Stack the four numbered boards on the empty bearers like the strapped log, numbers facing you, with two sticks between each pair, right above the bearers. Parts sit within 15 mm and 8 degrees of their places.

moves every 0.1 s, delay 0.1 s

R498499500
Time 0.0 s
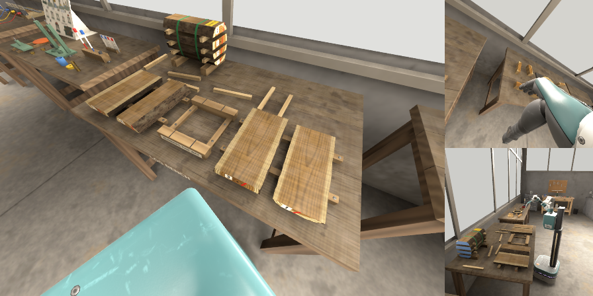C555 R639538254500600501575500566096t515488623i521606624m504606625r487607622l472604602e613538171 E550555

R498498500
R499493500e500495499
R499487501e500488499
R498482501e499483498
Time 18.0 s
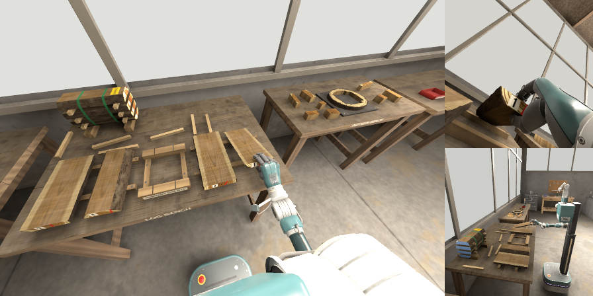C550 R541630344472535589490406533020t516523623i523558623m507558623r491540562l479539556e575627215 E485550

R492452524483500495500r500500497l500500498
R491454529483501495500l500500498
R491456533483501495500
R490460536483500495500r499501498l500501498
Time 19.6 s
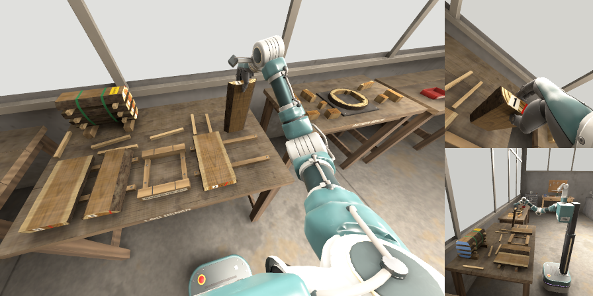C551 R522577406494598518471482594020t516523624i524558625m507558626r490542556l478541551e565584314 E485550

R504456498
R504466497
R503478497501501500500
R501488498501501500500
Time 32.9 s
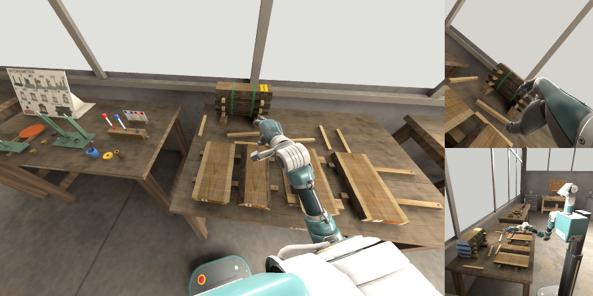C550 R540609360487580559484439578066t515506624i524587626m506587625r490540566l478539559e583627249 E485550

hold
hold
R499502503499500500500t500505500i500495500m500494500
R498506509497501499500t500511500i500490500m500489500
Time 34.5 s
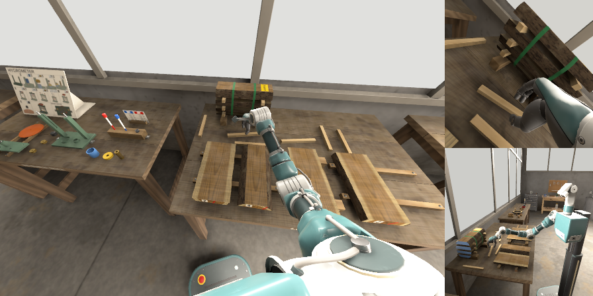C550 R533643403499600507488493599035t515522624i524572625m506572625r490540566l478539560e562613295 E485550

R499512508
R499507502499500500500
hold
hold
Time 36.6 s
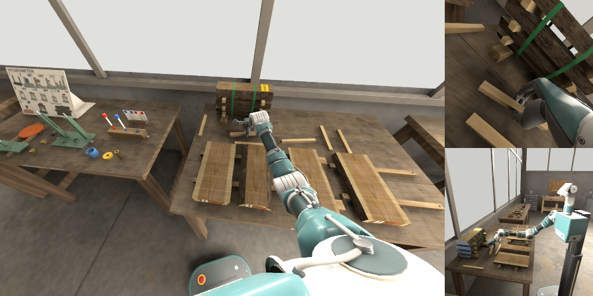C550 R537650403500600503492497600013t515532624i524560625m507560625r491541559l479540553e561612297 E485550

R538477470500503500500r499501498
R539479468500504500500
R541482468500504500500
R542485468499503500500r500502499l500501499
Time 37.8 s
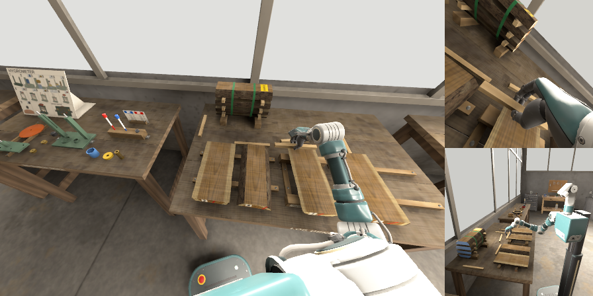C550 R592633364500600504507496600013t515532624i524560625m507560625r490543555l478542550e597614261 E485550

R519508485499502500500
R511510491
R504508496
R501506498
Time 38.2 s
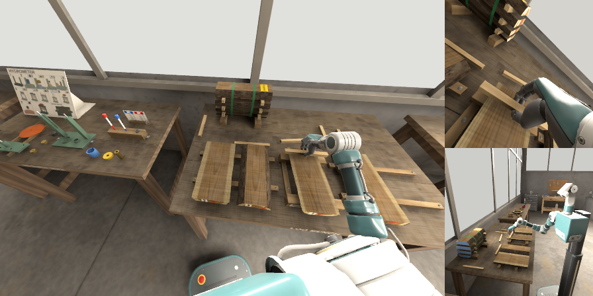C550 R601637358500600503510497599013t515532624i524560625m507560625r490543555l478542550e599614253 E485550

hold
hold
hold
R500501498t501509498i499496499m500496499
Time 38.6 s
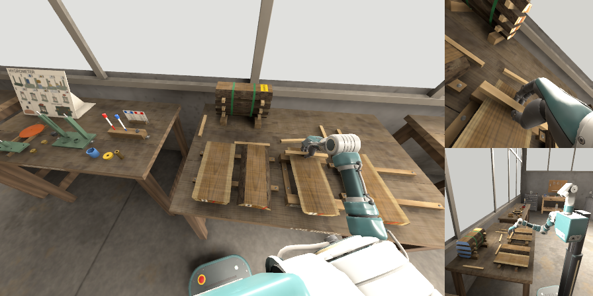C550 R602639358500600503510497599013t515532624i524560625m507560625r490543555l478542550e599615253 E485550

R500502498t500501500i500499500m500499500
R500502498t500499500i500501500m500501500
R500502499t500499500i500502500m500502500
Rt500498500i500502500m500502500
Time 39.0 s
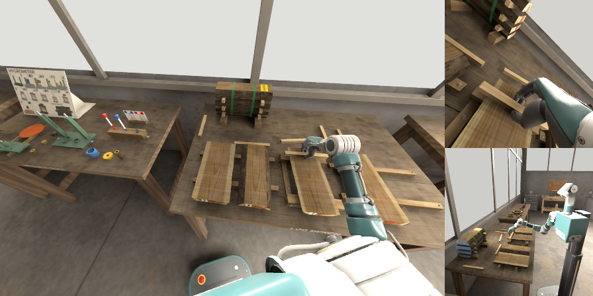C550 R602639357500600503510497599016t515531624i524561625m507561625r490543555l478542550e599615252 E485550

Rt500497500i500503500m500503500
R499501499t500490500i500509500m500509500r500498504l500498503
R499500499t499488500l500499503
R499498498t499487501r500498507l501498506
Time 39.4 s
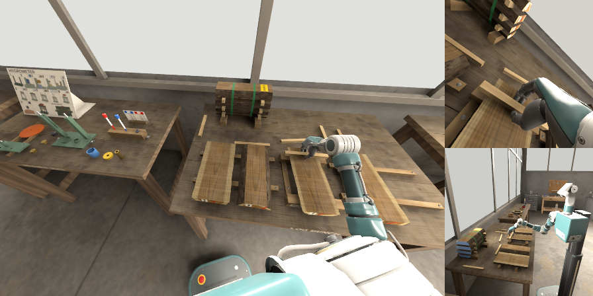C550 R602639358500600503510497599026t516527623i524568625m507568625r490542558l478541552e599615253 E485550

R499495498t499490501r500500504l500499503
R499489498t500495501r500500504
R499485499t500503500l500500502
R499486501t501506500r500500502
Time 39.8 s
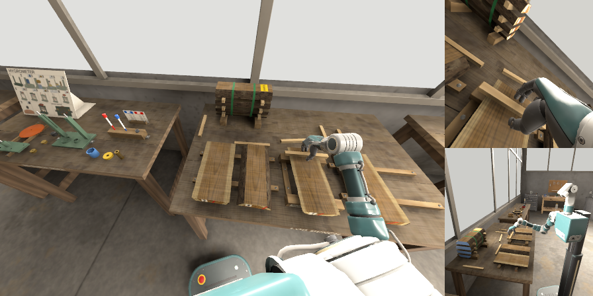C550 R602636357500600503510497599041t514515625i524571625m507571625r490541563l478540556e600614253 E485550

R500489505r500500502
R503491513501498500500l500500502
R506494522501497500500t500501500r500499501
R508501533500496500500l501500501
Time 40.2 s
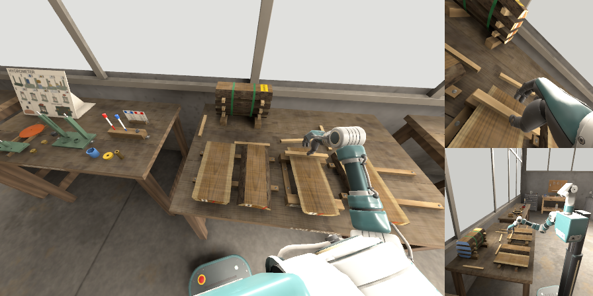C550 R603632362500600504508496600035t515521625i524571625m507571625r490541566l478539559e601612257 E485550

R509507541500495499500
R511513545500495499500
R511517546500494500500
R510520541501495500500
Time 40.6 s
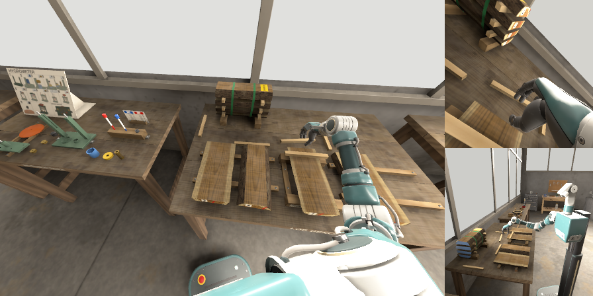C550 R607637380500600502501498600035t515521625i524571625m507572625r490540566l479540559e600606272 E485550

R509521535501495499500
R506520525501496499500
R503517516
R501513507501499500500
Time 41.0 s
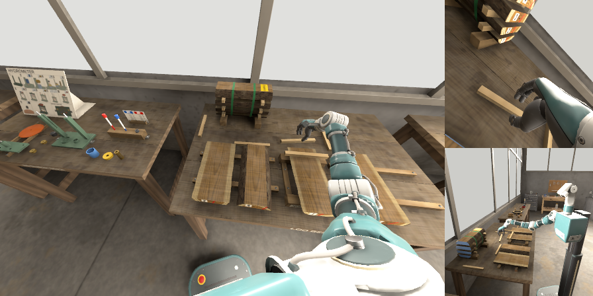C550 R610646394499600503494497600035t515521625i524571625m507572625r490540566l479540559e593601288 E485550

R500506502
R499502499
hold
hold
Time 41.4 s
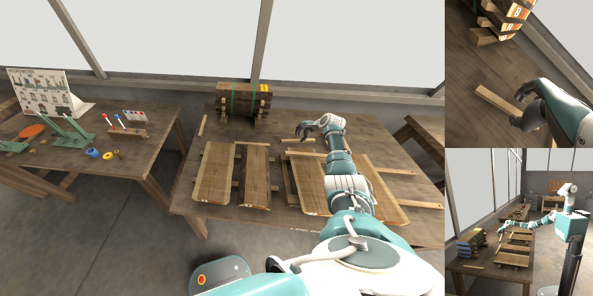C550 R610649396499600503493497600035t515521625i524571625m507572625r490540566l479540559e591600291 E485550

hold
R497507499t500506500i499494500m499494500
R496515499500501499500t500512500i499489500m499488500
R496516499t500512500i500488500m500488500
R498512499t500504500i500497500m500499500
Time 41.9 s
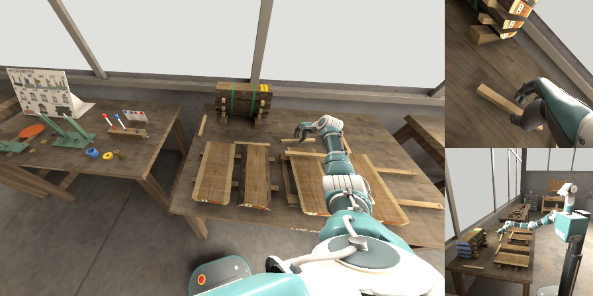C550 R610652396500600503494497600024t515527625i523566626m506565626r490540566l479540559e590601291 E485550

R499507499t500506498i500498499m500498498r500500499l500500499
R499504498t501513495i499495498m500494497r500500497l500500497
R499503498t502518493i499491497m500491496
Rt502517494r500500497l500500497
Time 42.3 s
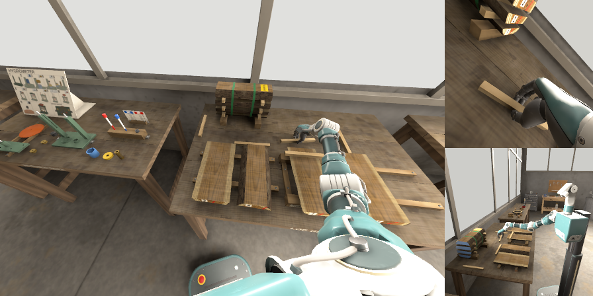C550 R610656396500600503494497600014t515532624i524561625m506561625r490540565l479540558e589601292 E485550

R499502499r500500497
R499500498i498492497m499492497r500500497l501501498
R498496496r500500497l501501498
R498489493r500500497l500501498
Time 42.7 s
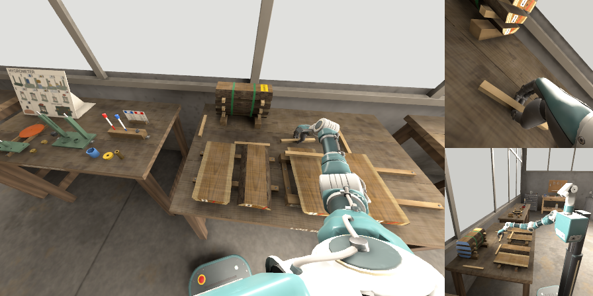C550 R610656396500600503494497600013t515533624i524561625m507561625r490540561l479540555e589601293 E485550

R497479486501501500500
R495471477r500501498l500500498
R493467467500501501500e518509467
R492465461500502501500
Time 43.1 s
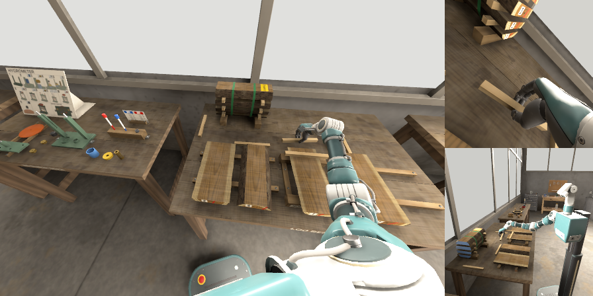C550 R609648390500600504495496600013t515533624i523561625m506561625r491540558l479541553e594604284 E485550

R492465457500503500500r499501499l500501499
R491467455
R491472454499502501500
R491478452499503501500r500502499
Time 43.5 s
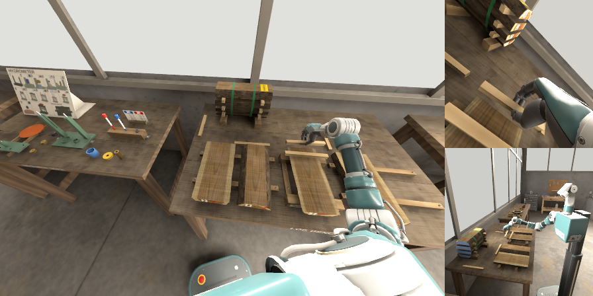C550 R606634373501600504498496600013t515533624i523561625m506561625r490541557l478542551e602607267 E485550

R491487449e500512460
R490493447500502501500
R490498445500503501500
R491500444
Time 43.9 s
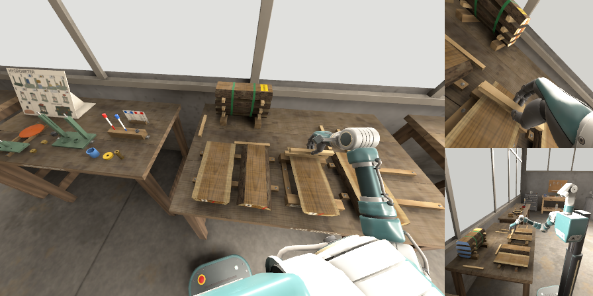C550 R603628351500600504502496600013t515533624i523561625m506561625r490543556l478542551e603611249 E485550

R491503444499502500500
R490505445499503500500
R490508446499503501500
R491510448499502501500
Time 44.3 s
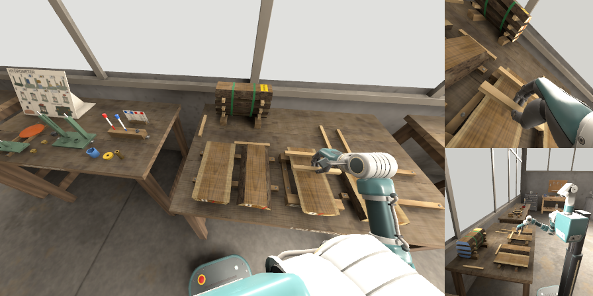C550 R600629328501600504506495600013t515533624i523561625m506561625r490543556l478542551e597616227 E485550

R493512454499502500500
R494513463
R495514476
R497513486500501501500
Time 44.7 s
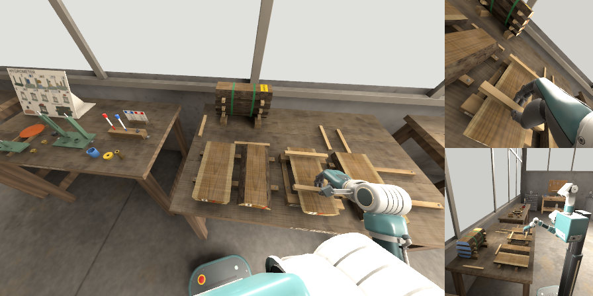C550 R597633308501600504509496600013t515533624i523561625m506561625r490543556l478542551e587617207 E485550

R498510494
R498507499499500500500
hold
hold
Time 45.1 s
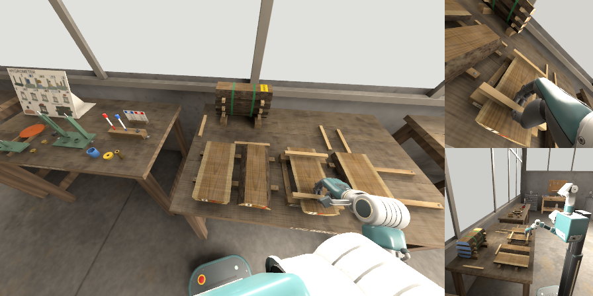C550 R597638304500600504510496599013t515533624i523560625m506560624r490543556l478542551e583617202 E485550

R500504501500499500500t501512496i499494498m500494498
R500505502500497500500t500504499i500498499m500498499
R500506502t500499500i500501500m500501500
Ri500502500m500502500
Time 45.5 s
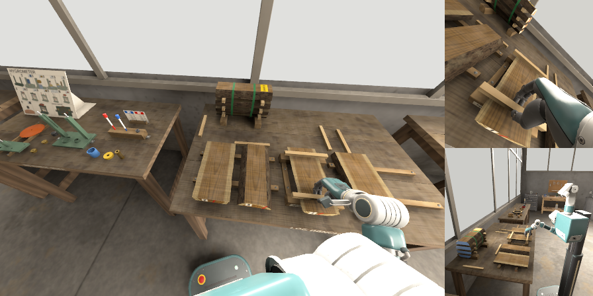C550 R597638305501600504507496600014t515532624i523560625m506560624r490543556l478542551e584617203 E485550

Rt500499500i500502500m500503500
Rt500498500i500503500m500503500
Rt500494500i500506500m500506500r500499501l500499501
R499499500t500490501i500508501m500508501r500499502
